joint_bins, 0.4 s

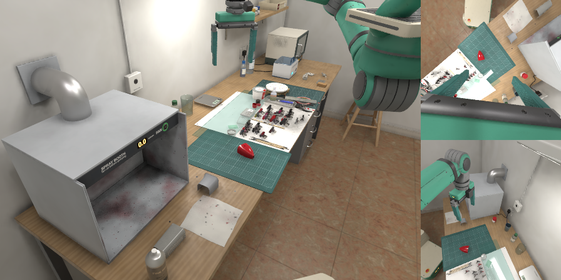R joints 21 110 -75 107 -67 98 -90, 487 271 446, 0 0 -100, 0 100 0, 128. Camera -475 598 770, 80 -20 -56, -24 -97 1

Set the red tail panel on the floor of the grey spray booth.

130 124 124 135 122 124 127 199
